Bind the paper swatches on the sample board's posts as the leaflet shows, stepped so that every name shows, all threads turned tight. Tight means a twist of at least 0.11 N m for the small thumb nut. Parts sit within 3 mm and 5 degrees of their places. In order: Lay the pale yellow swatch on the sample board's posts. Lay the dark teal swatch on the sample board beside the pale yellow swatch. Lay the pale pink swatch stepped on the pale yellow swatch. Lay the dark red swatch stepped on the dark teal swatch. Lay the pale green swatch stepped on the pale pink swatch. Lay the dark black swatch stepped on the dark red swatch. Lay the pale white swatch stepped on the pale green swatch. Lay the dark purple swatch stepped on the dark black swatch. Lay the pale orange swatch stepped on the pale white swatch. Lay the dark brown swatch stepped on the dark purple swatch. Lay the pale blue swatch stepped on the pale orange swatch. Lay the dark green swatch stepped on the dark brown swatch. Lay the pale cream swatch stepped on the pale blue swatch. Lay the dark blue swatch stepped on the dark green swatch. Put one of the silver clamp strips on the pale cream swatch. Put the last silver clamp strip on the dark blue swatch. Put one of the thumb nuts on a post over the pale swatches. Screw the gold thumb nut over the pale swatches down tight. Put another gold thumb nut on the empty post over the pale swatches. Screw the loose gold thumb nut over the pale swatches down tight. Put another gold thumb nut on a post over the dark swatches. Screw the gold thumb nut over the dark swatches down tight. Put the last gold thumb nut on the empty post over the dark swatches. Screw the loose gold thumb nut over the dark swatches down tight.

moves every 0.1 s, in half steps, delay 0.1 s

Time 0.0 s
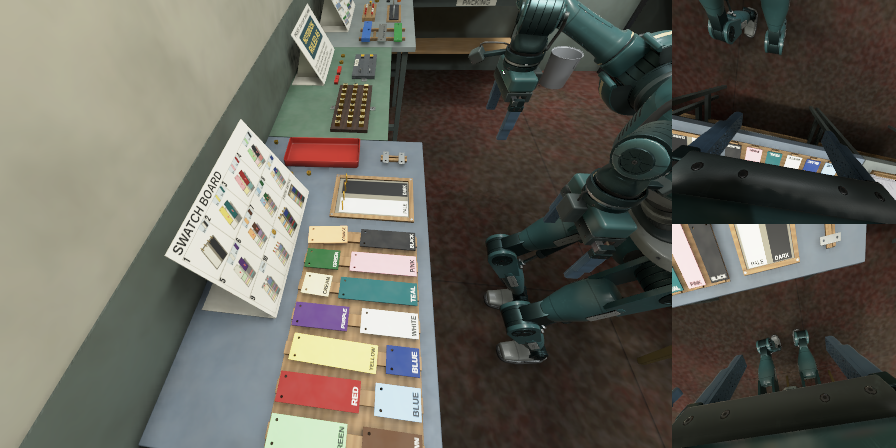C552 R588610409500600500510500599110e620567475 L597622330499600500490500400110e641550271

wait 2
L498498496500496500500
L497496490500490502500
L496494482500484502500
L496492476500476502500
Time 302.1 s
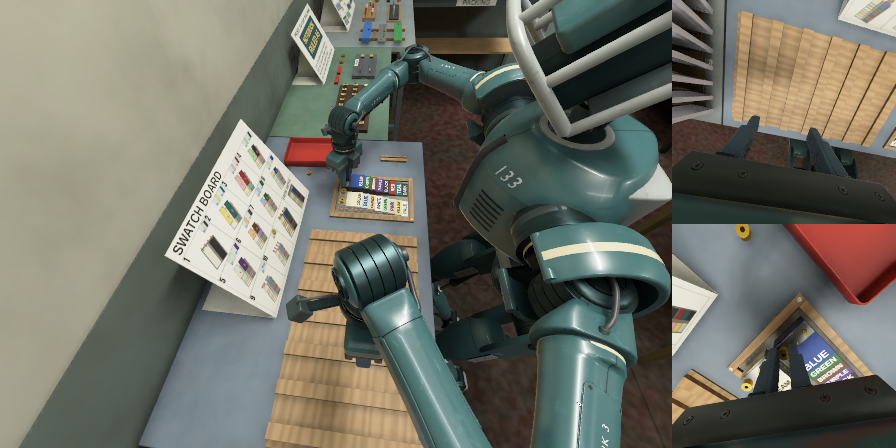C552 R500668422500600500579500562014e550606476 L506623289500600500512500599066e541594228

R500498500500618500500
R500498500499618503500e503502501
R500498500499618503500
R501498502500618500500
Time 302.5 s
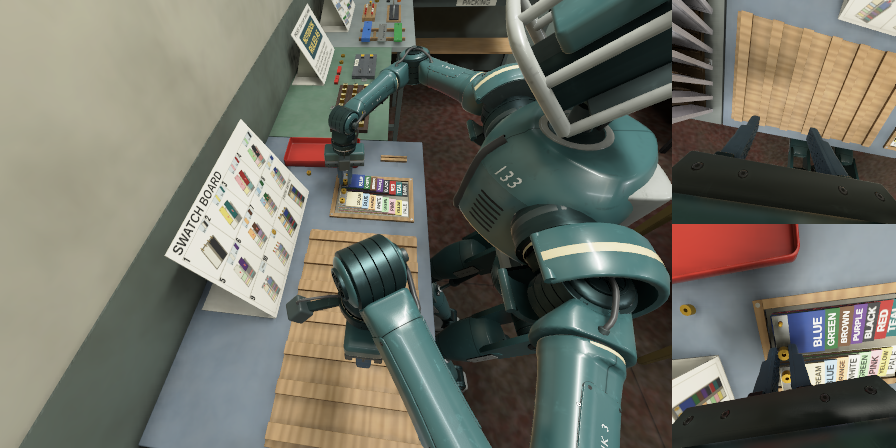C552 R500668422500600500597500477014e550607476 L506623289500600500512500599066e541595228

R501498502500618500500
R500498500500618500500e500500500
R500498500500618500500
R500498500500618500500
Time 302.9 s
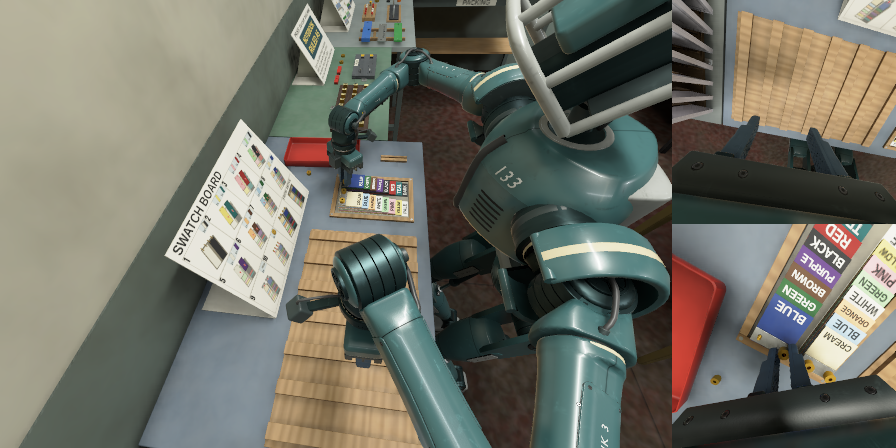C552 R499668422500600500532500405014e550607476 L506623289500600500512500599066e541594228

R501498502500618500500
R501498502500618500500e500500500
R500498500500618500500
R500498500500618500500
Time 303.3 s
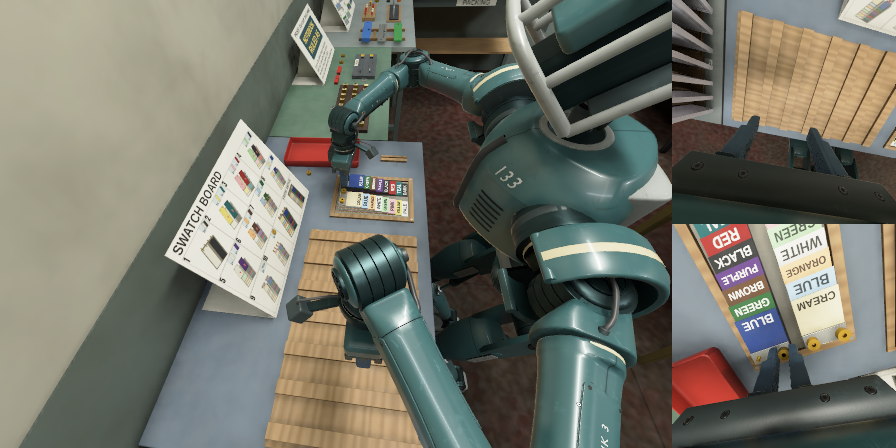C552 R499668422500600500446500416014e550608476 L506623289500600500512500599066e541595228

R500498500501618502500
R500498500501618502500e500500500
R500498500498618501500
R500498500498618501500
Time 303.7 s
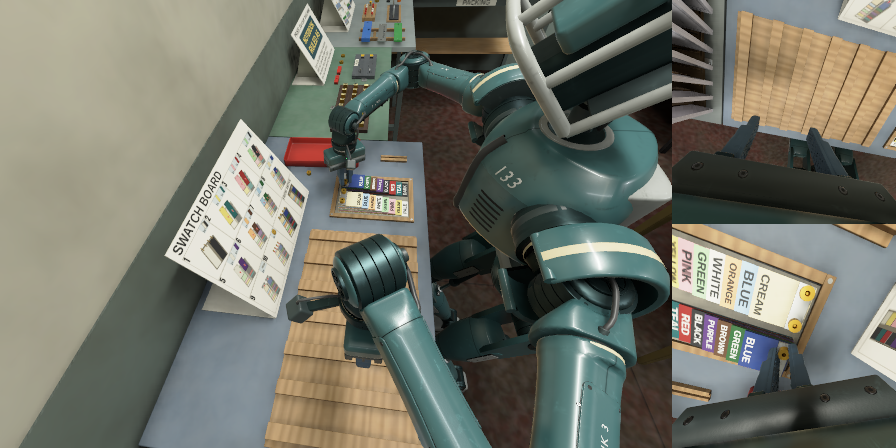C552 R499668422500600500402500479014e551609476 L506623289500600500512500599066e541595228

R500498500500592500500
R500498500500544500500
hold
hold
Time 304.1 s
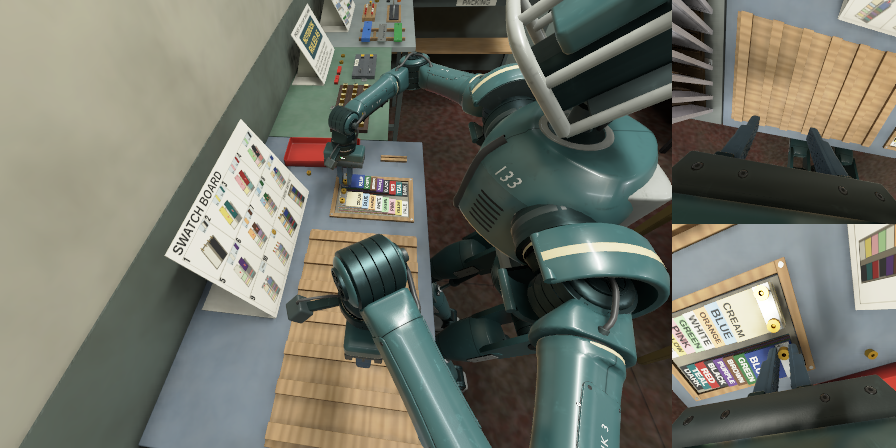C552 R499668422500600500402500521014e551610476 L506623289500600500512500599066e541595228

R500498500500500500510
R500498500500500500509
hold
hold
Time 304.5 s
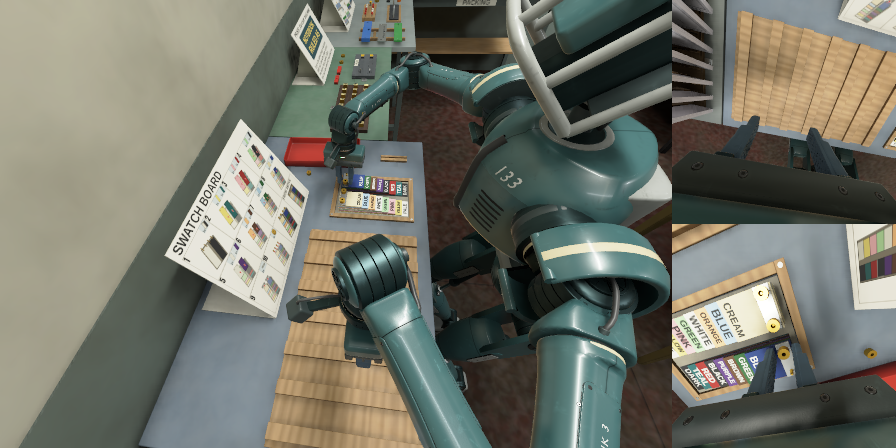C552 R499668422500600500402500521023e551610476 L506623289500600500512500599066e541595228

R500502500500492500500
R500502500500450500500
R502500499500404500500e501490502
R501500502500386500500
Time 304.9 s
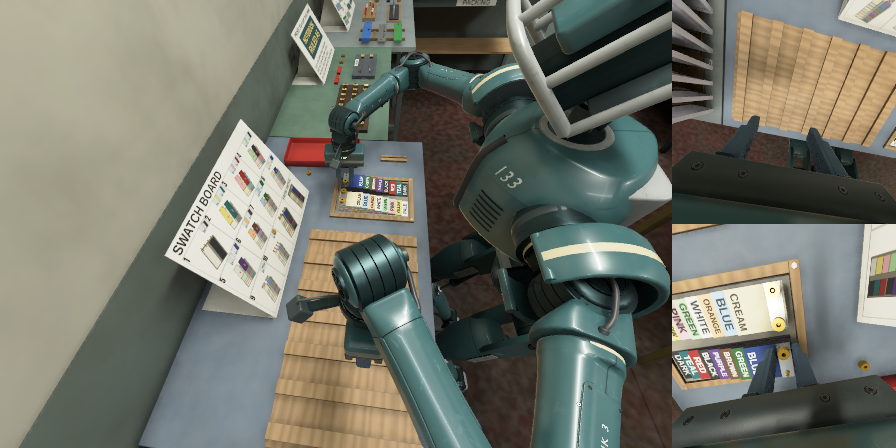C552 R499668422500600500401500483023e551609476 L506623289500600500512500599066e541594228

R501500502502384499500
R500500500502382499500
R499500498500380500500
R500500500500382500500
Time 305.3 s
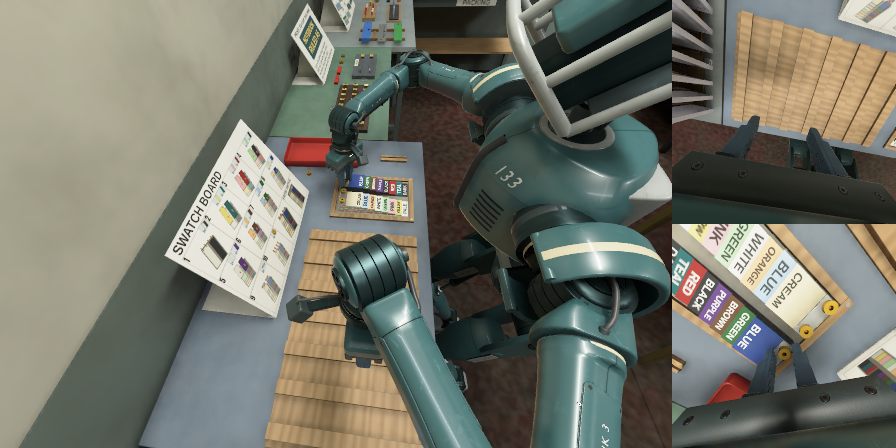C552 R499668422500600500451500413023e550609476 L506623289500600500512500599066e541594228

R500500500500382500500e498488501
R500500500500382500500
R500498500500382500500
R500500500502382499500
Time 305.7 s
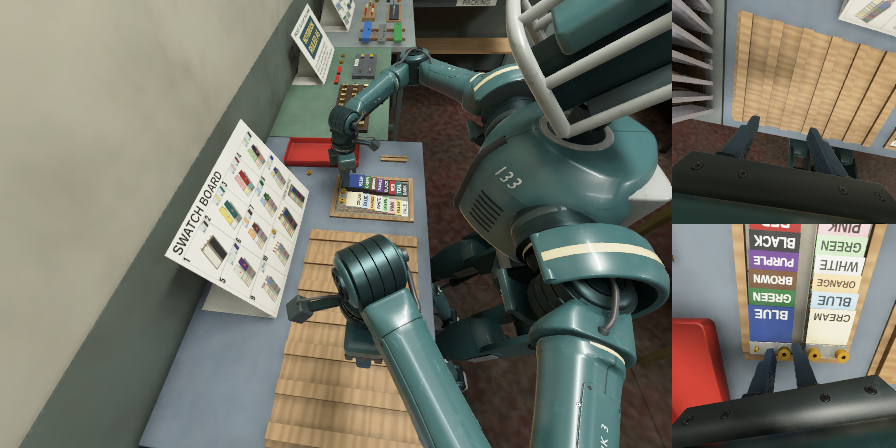C552 R500668422500600500538500408023e550607476 L506623289500600500512500599066e541595228

R500500500502382499500
R500500500500382500500
R500500500500382500500
R500500500500382500500e501490502
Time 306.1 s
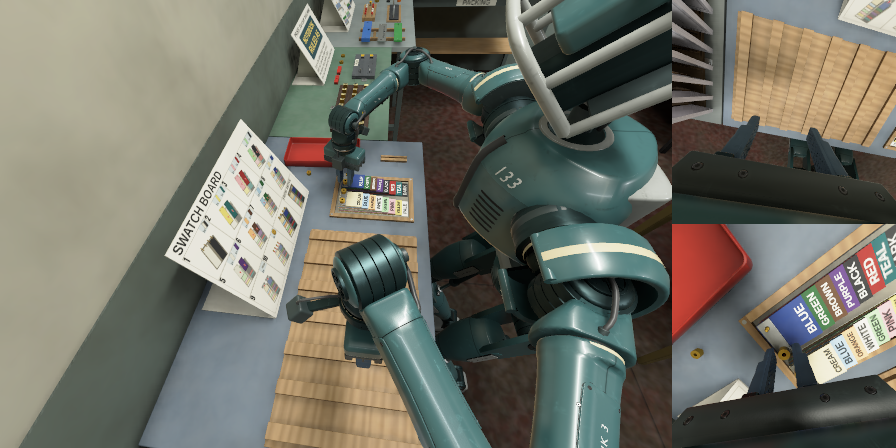C552 R500668422500600500596500473023e550607476 L506623289500600500512500599066e541595228

R500500500500382500500
R500500500500382500500
R500500500502382499500
R500500500502382499500
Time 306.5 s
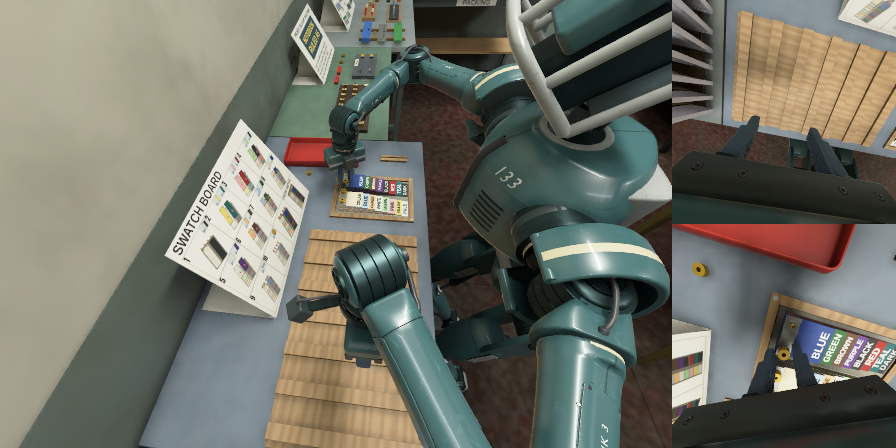C552 R500668422500600500581500558023e550606476 L506623289500600500512500599066e541595228

R500500500500382500500
R500500500499382498500e501492502
R500500500502382499500
R500498500502382499500
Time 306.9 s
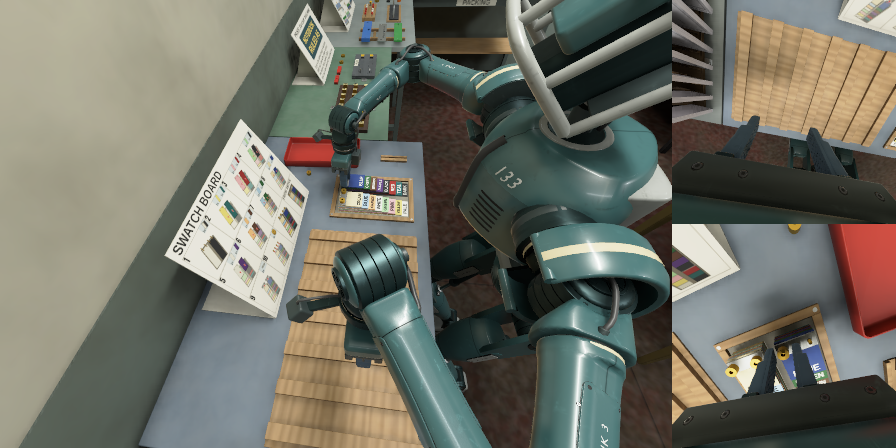C552 R499668422500600500505500600023e550605476 L506623289500600500512500599066e541595228

R500500500502390499486
R500500500500432500500
hold
R500500500500498500500
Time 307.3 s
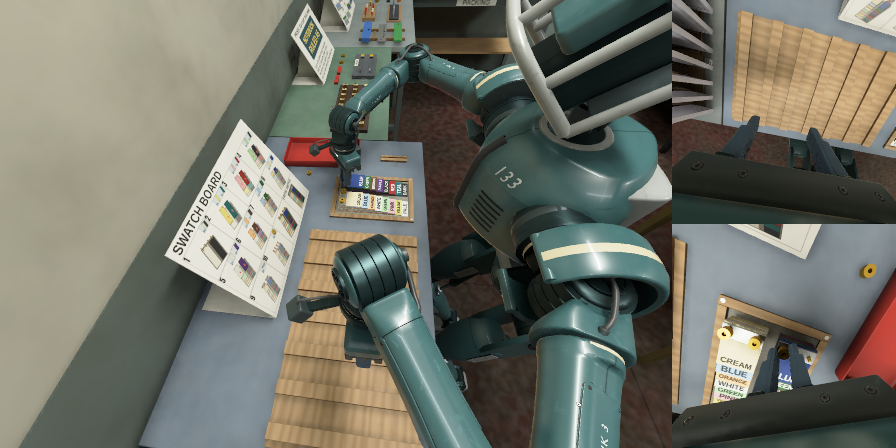C552 R500668422500600500454500589015e550605476 L506623289500600500512500599066e541595228

R500500500500508500500
R500500500500550500500
R500500500500596500500e500500500
R500500500500614500500
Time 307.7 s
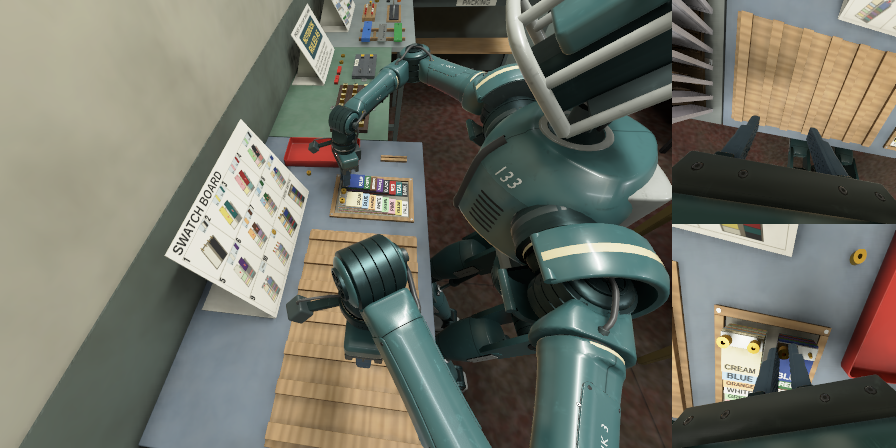C552 R500668422500600500490500599014e550605476 L506623289500600500512500599066e541594228

R500500500500616500500
R500500500498618501500
R500500500498618501500e503496503
R500500500500618500500
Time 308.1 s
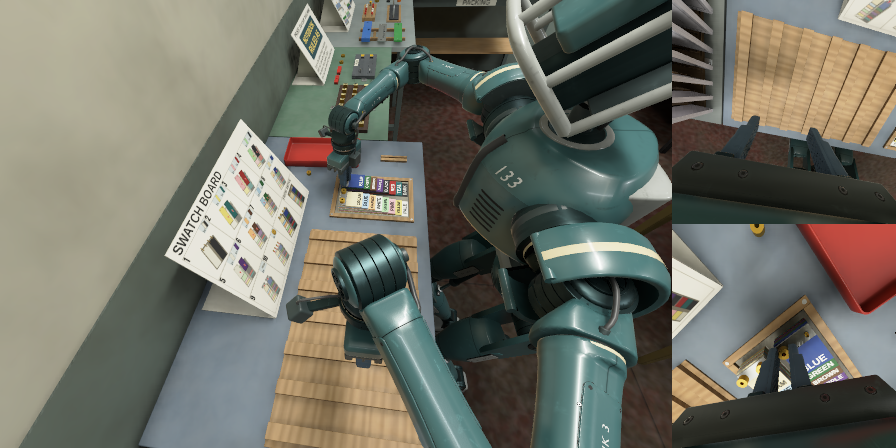C552 R500668422500600500571500571014e550605476 L506623289500600500512500599066e541595228

R500500500500618500500
R500500500500618500500
R500500500498618501500
R500500500501618502500
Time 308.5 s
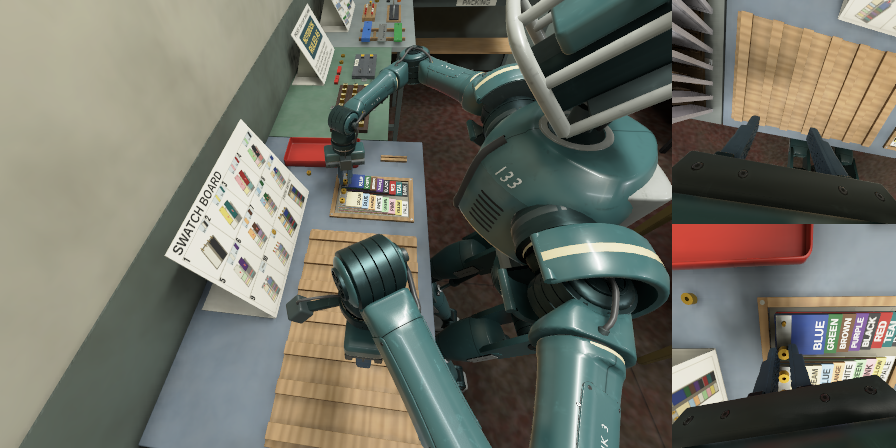C552 R500668422500600500599500488014e550606476 L506623289500600500512500599066e541595228

R501500502500618500500
R500500500500618500500e500500500
R500500500500618500500
R500500500501618502500
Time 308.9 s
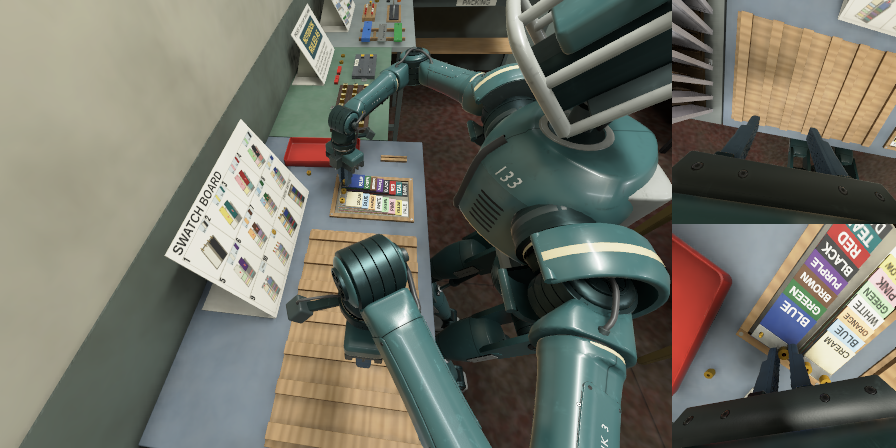C552 R500668422500600500552500415014e550607476 L506623289500600500512500599066e541594228

R500500500501618502500
R500500500500618500500e500502500
R500500500498618501500
R500500500498618501500
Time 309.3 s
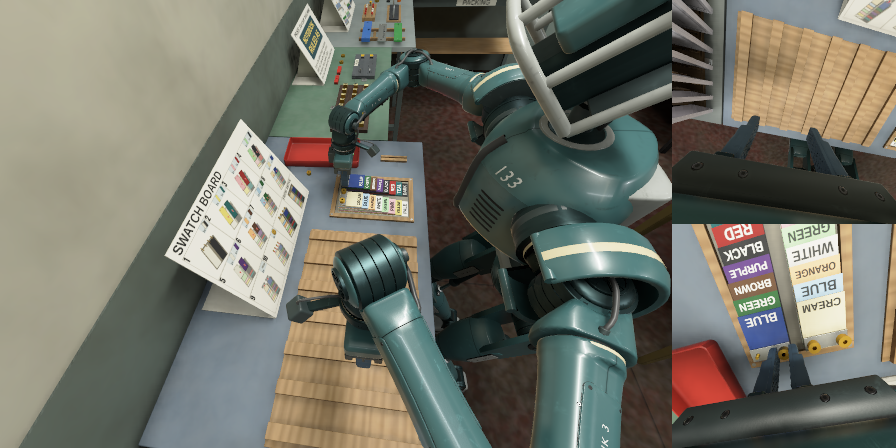C552 R500668422500600500466500406014e551608476 L506623289500600500512500599066e541594228

R500500500500618500500
R501500502500618500500e500500500
R501500502500618500500
R501500502500618500500
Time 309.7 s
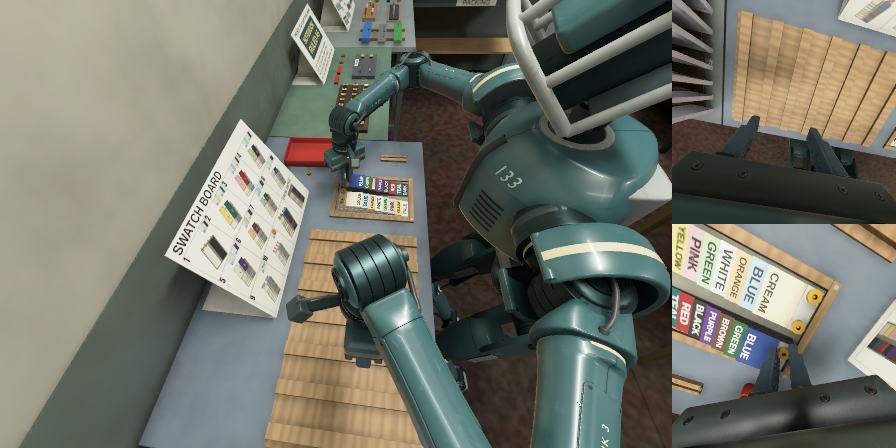C552 R499668422500600500402500479014e551609476 L506623289500600500512500599066e541594228

R501500502500610500500
R501500502500568500500
R501500502500524500500
hold
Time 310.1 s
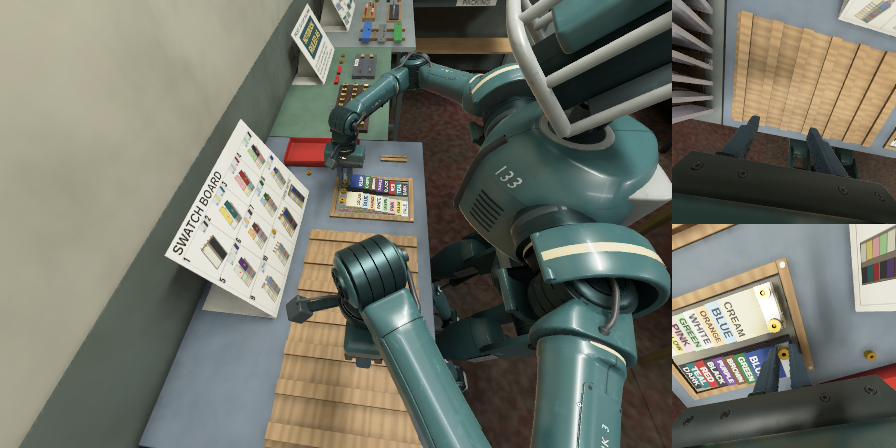C552 R499668422500600500402500521014e551610476 L506623289500600500512500599066e541594228

hold
R501500502500500500510
R501500502500500500509
hold
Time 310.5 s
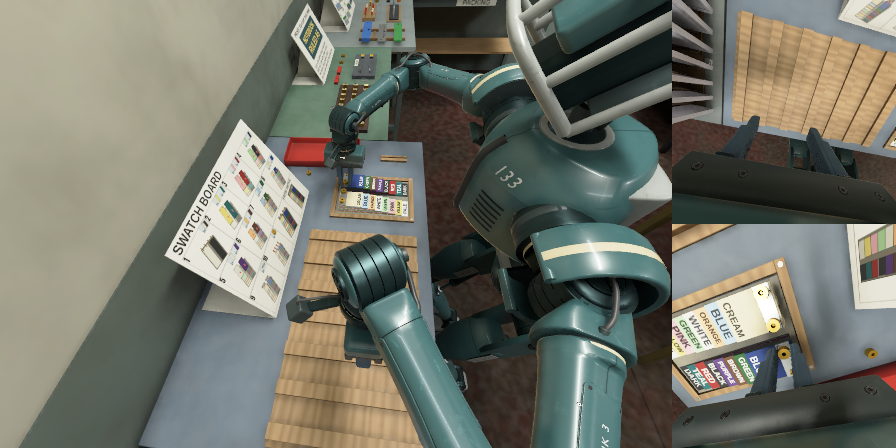C552 R500668422500600500402500521023e551610476 L506623289500600500512500599066e541594228

hold
R499500498500492500500
R499498498500454500500
R500498500500412500500e498490501
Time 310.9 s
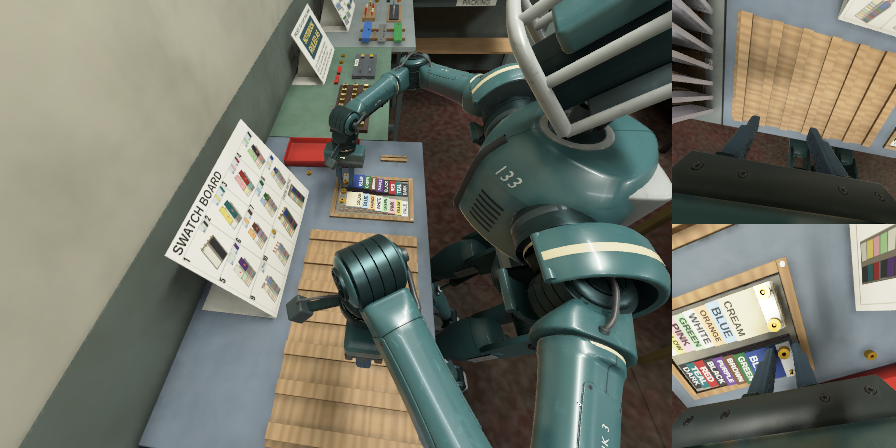C552 R500668422500600500400500506023e551610476 L506623289500600500512500599066e541594228

R500500500500394500500
R500502500502392499500
R500500500502390499500
R500500500500390500500
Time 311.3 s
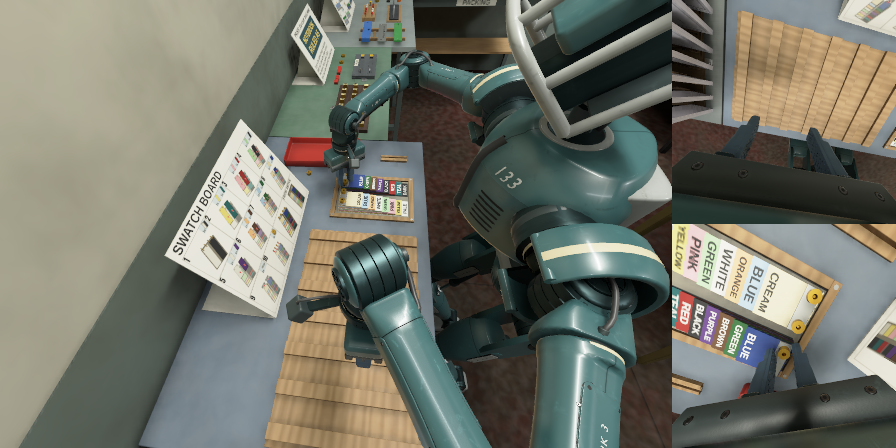C552 R499668422500600500428500431023e550609476 L506623289500600500512500599066e541595228

R500500500500392500500e501490502
R502500499500392500500
R500500500500390500500
R501500502502390499500
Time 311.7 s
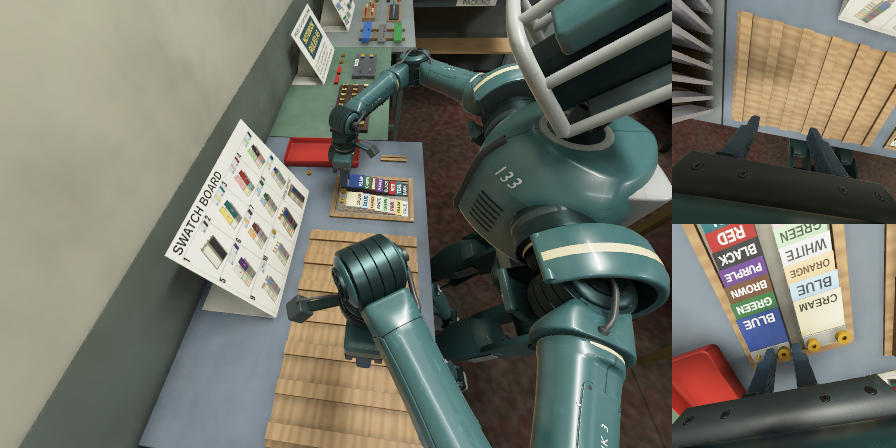C552 R500668422500600500502500400023e551608476 L506623289500600500512500599066e541595228

R500500500502392499500
R499500498500392500500
R500500500500390500500
R501500502500390500500e501488502
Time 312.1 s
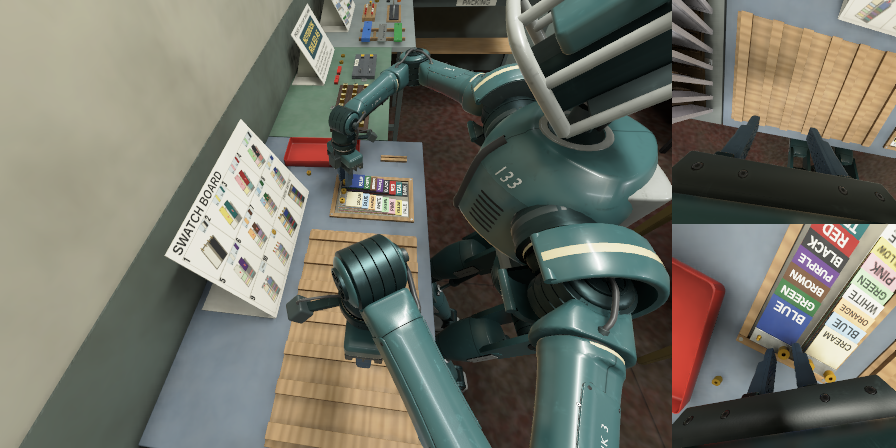C552 R500668422500600500575500434023e550607476 L506623289500600500512500599066e541595228

R500500500500392500500
R498500501500392500500
R500500500502390499500
R500500500502390499500
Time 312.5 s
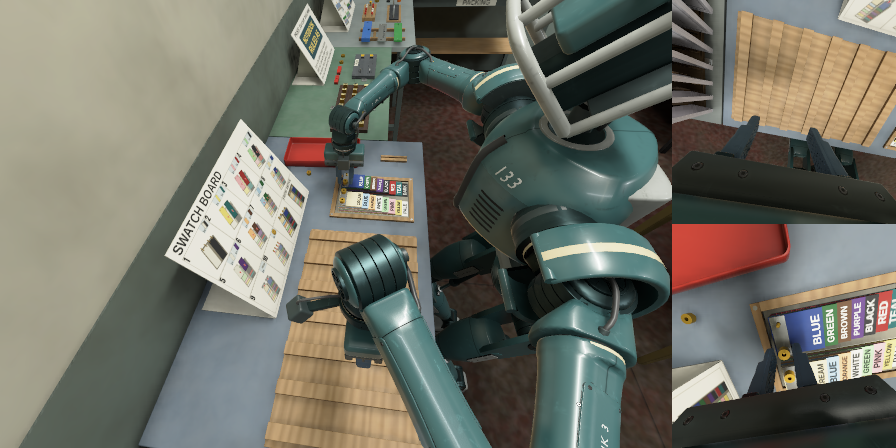C552 R500668422500600500598500522023e550606476 L506623289500600500512500599066e541595228

R500500500500392500500
R500500500499392498500
R500500500502390499500
R500500500502390499500e498488501
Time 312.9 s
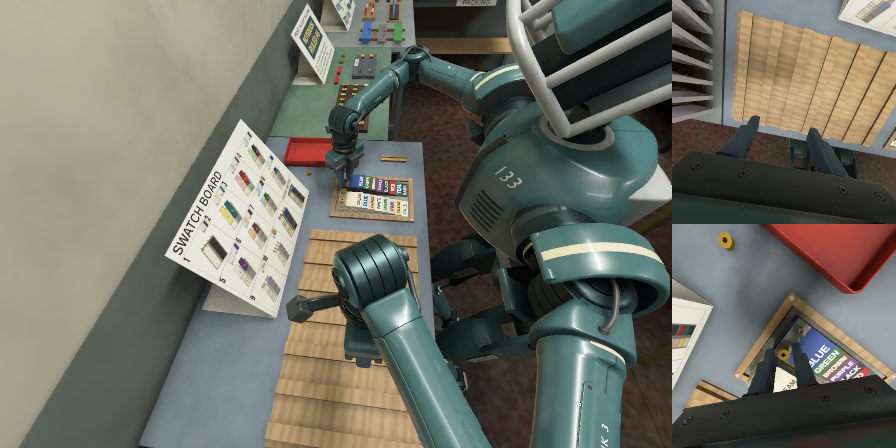C552 R500668422500600500549500587023e550606476 L506623289500600500512500599066e541595228

R500500500500392500500
R499498498500392500500
R500500500502392499500
R500500500502398499500
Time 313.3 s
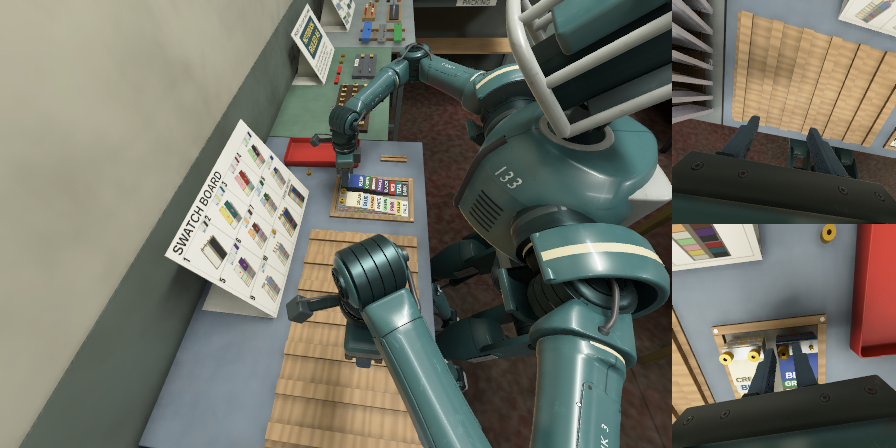C552 R500668422500600500479500598023e550604476 L506623289500600500512500599066e541595228

R500500500500436500500
hold
hold
R500500500500500500477
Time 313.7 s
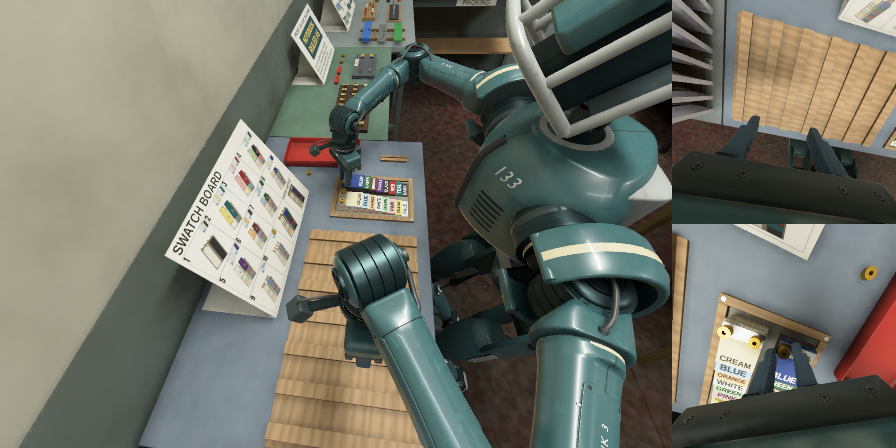C552 R500668422500600500453500588023e550604476 L506623289500600500512500599066e541595228

hold
hold
hold
R500500500500508500500
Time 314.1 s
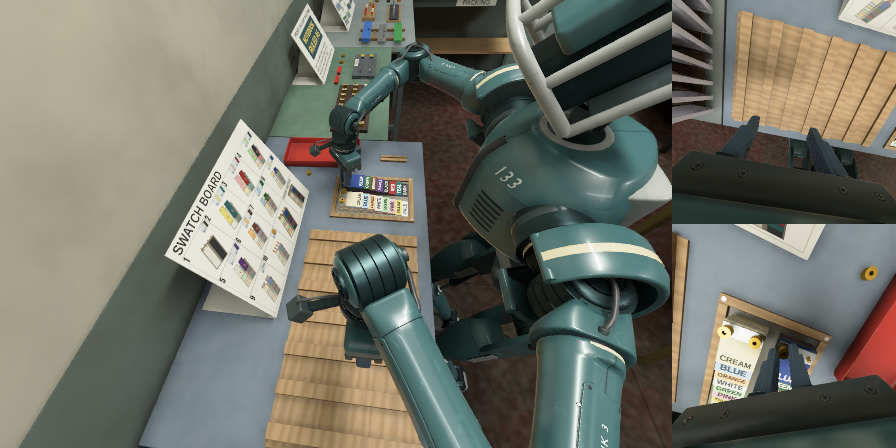C552 R500668422500600500453500588014e550604476 L506623289500600500512500599066e541595228

R500500500500548500500
R500500500500588500500
R500500500500604500500e501496502
R500500500500608500500
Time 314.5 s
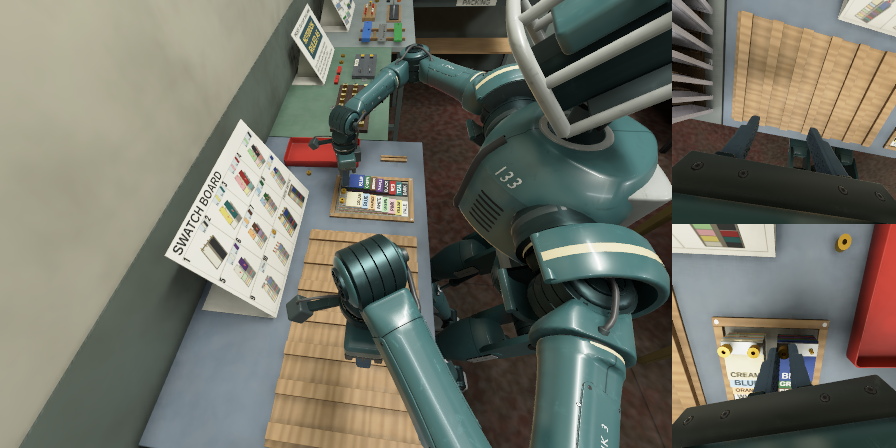C552 R500668422500600500506500600014e550604476 L506623289500600500512500599066e541595228

R500500500500610500500
R500500500498610501500
R500500500498608501500
R500500500500608500500
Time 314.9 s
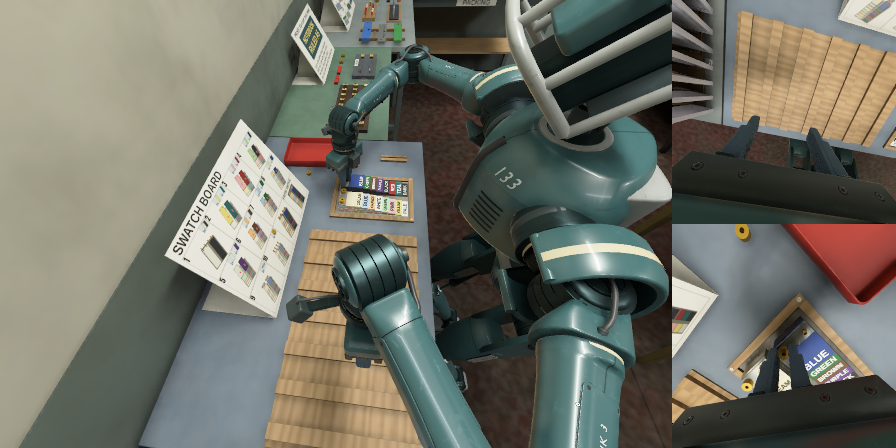C552 R500668422500600500578500563014e550606476 L506623289500600500512500599066e541595228

R500500500500610500500
R500500500498610501500e503500501
R500500500498608501500
R500500500500608500500
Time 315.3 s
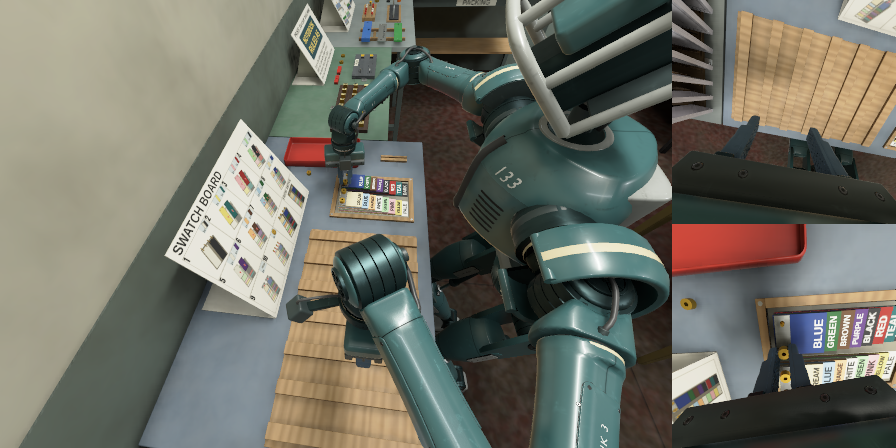C552 R500668422500600499599500485014e550606476 L506623289500600500512500599066e541594228

R500500500500610500500
R500500500500610500500e500500500
R500500500500608500500
R500500500500610500500
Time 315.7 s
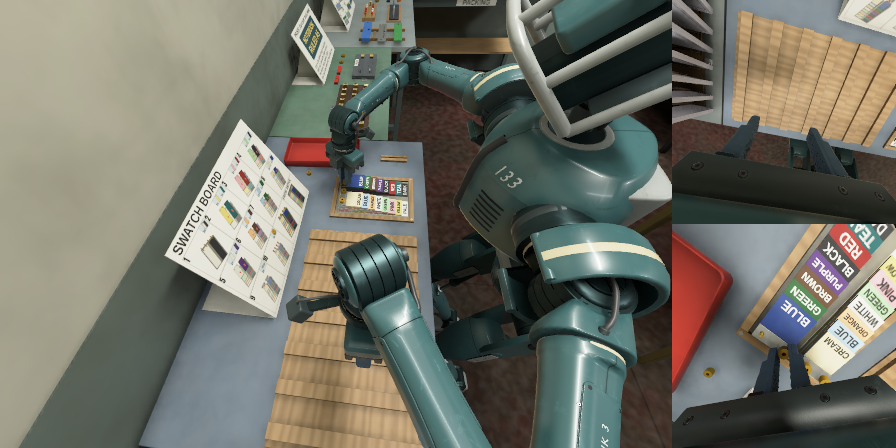C552 R500668422500600500546500411014e550607476 L506623289500600500512500599066e541594228

R500500500500610500500
R500500500500604500500
R500500500500578500500
R500500500500552500500e501496502
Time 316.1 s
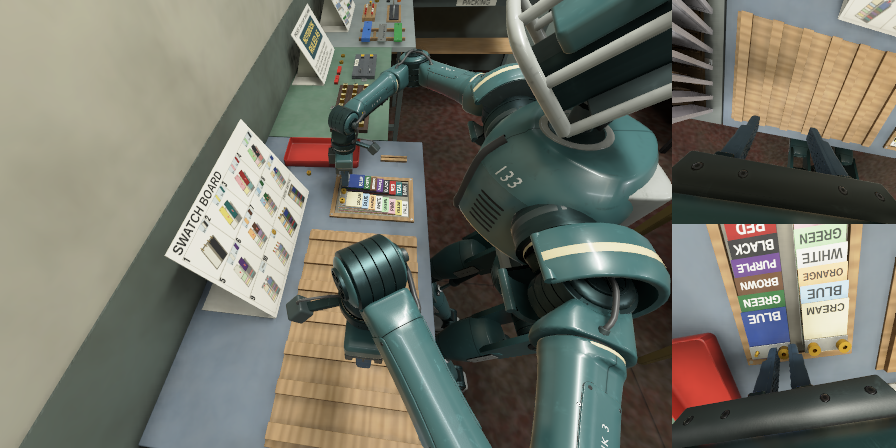C552 R499668422500600500485500401014e550609476 L506623289500600500512500599066e541594228

R500500500500498500500
hold
hold
hold
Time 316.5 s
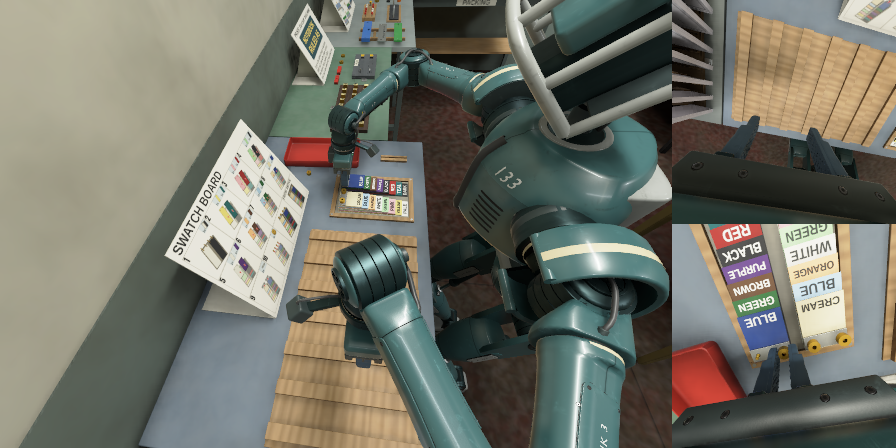C552 R499668422500600500486500401014e550608476 L506623289500600500512500599066e541595228

hold
R500500500500528500500
R500500500500552500500
R500500500500540500500
hold
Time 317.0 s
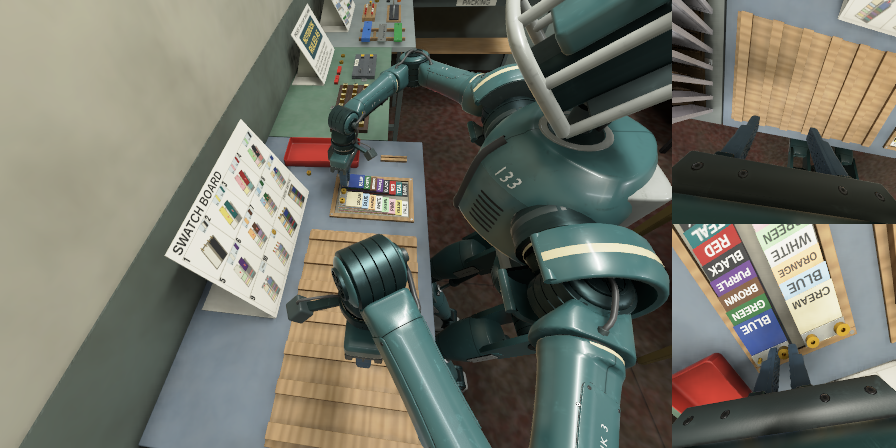C552 R499668422500600500463500407014e550608476 L506623289500600500512500599066e541595228

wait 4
R500502500
hold
hold
R500502500500514500500
R500502500500526500500
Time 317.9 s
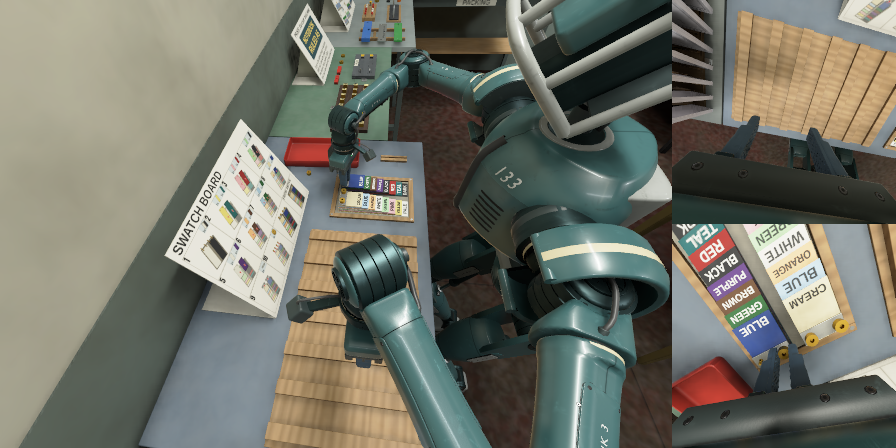C552 R499668422500600500458500409014e550608476 L506623289500600500512500599066e541595228

R500502500500520500500
hold
hold
R500502500500502500510
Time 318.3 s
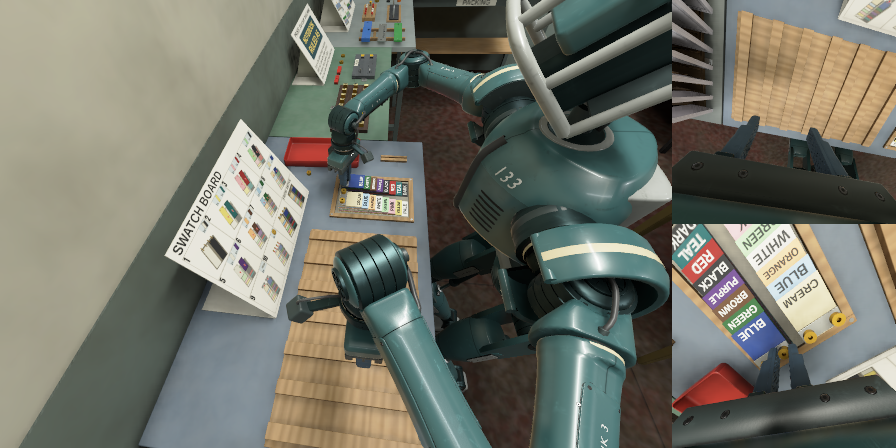C552 R499668422500600500451500413014e550609476 L506623289500600500512500599066e541595228

hold
hold
hold
R500498500
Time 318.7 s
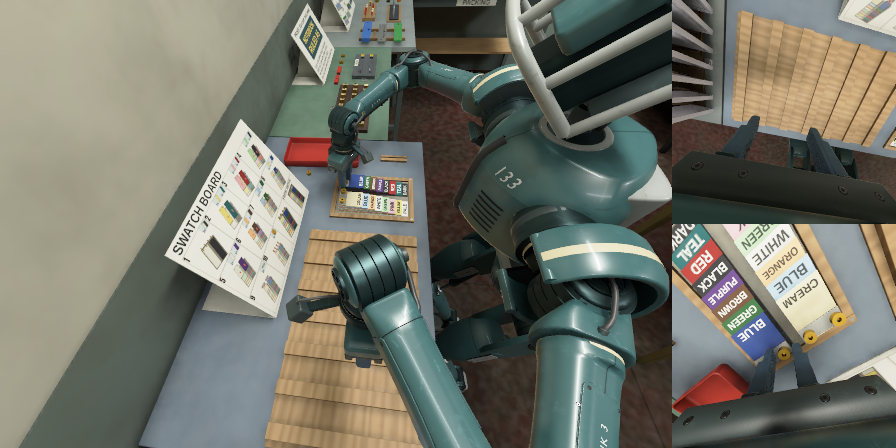C552 R499668422500600500450500413024e550609476 L506623289500600500512500599066e541595228

R500490500
R498480501
R488466508500498500500
R476460516500488500500
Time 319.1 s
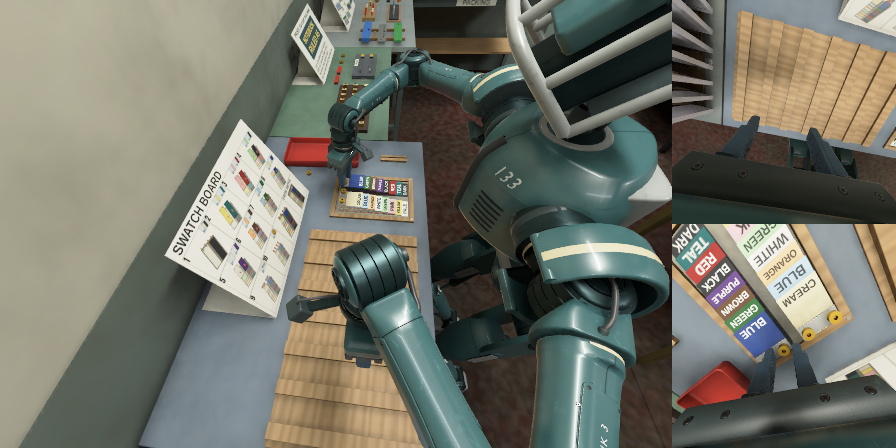C552 R498663423500600500452500412024e550607476 L506623289500600500512500599066e541595228

R471474520500450500500
R467492521500412500500
R459504528500394500500
R448508534500390500500
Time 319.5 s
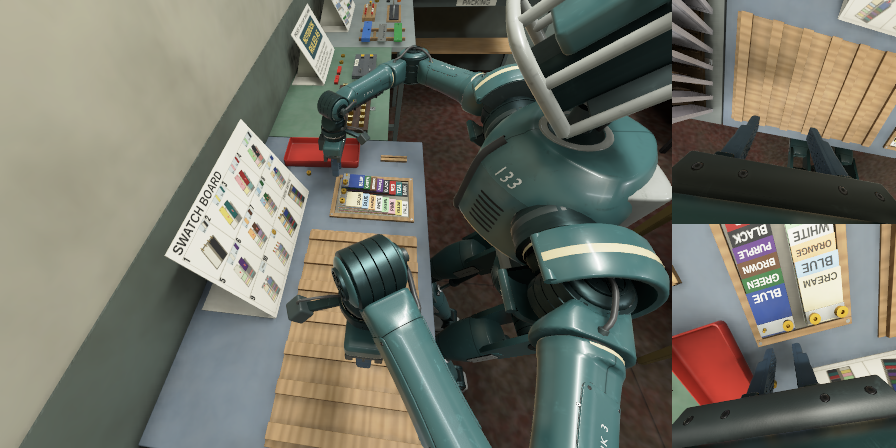C552 R491661428500600500505500400024e548606475 L506623289500600500512500599066e541595228

R443510538500388500500
R441510538500390500500
R443508538500390500500
R445508537501392502500
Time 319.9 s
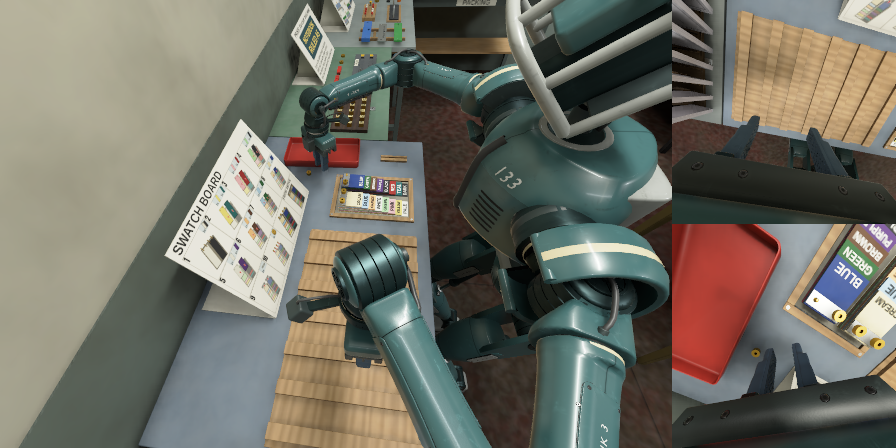C552 R476663438501600500584499445024e543607471 L506623289500600500512500599066e541595228

R452512533501404502500
R462520525500424500500
R480528515500456500500
R493532504
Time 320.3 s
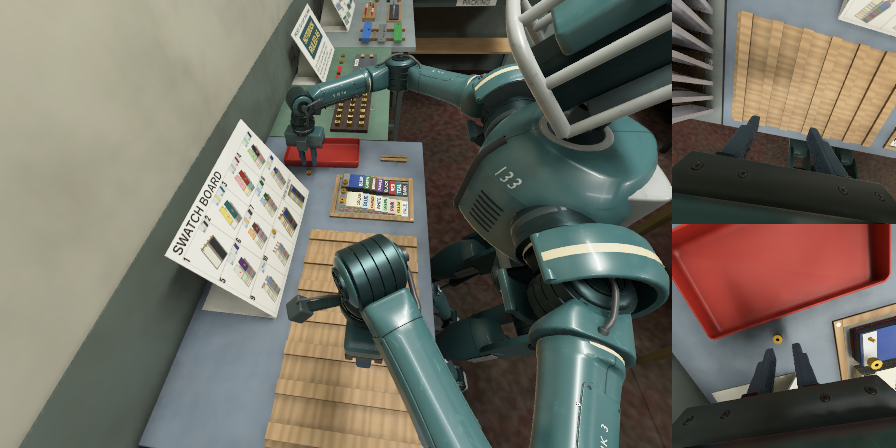C552 R469667442501600500599499488024e539608468 L506623289500600500512500599066e541595228

R498520501
R500506500
hold
hold
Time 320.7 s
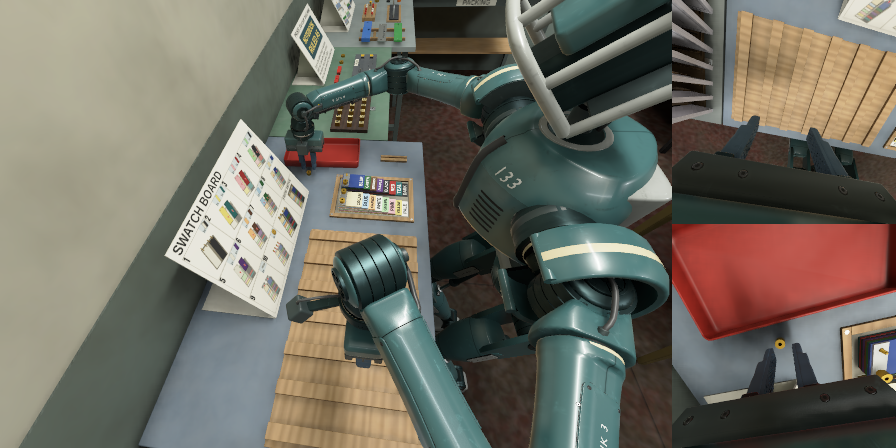C552 R469670442500600500599500488024e539609468 L506623289500600500512500599066e541595228

hold
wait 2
R495512504
R491524505
R493528504
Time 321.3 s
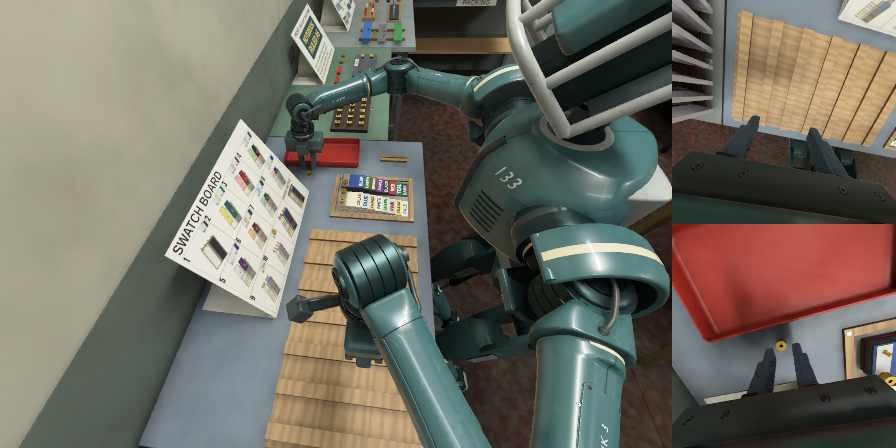C552 R468672443500600500599500488024e538610467 L506623289500600500512500599066e541595228

R497522503
R500520500
R500518500
R500512500
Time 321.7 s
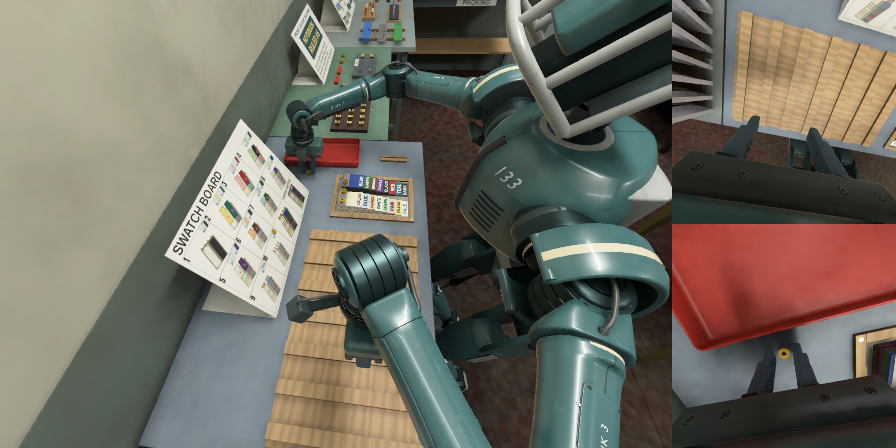C552 R468677443501600500599499488024e538612466 L506623289500600500512500599066e541595228

R500504500500500500476
hold
hold
hold
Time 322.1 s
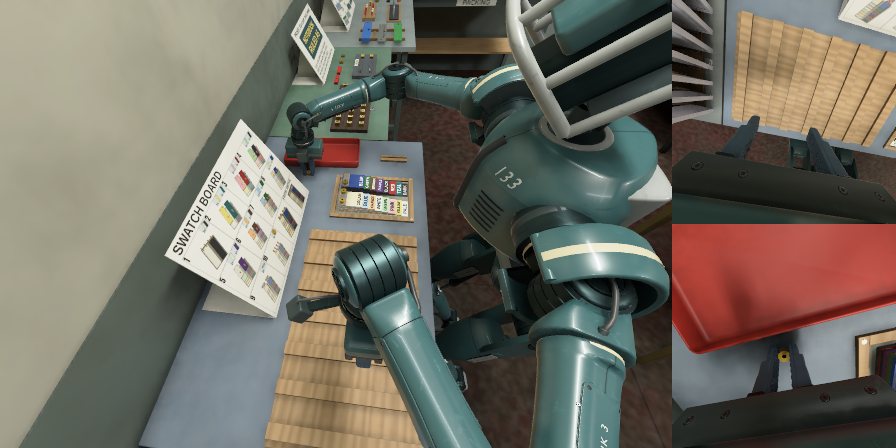C552 R468677443501600500599499488015e538612466 L506623289500600500512500599066e541595228

R499496498
R500482500
R500464500
R500442500e504470507
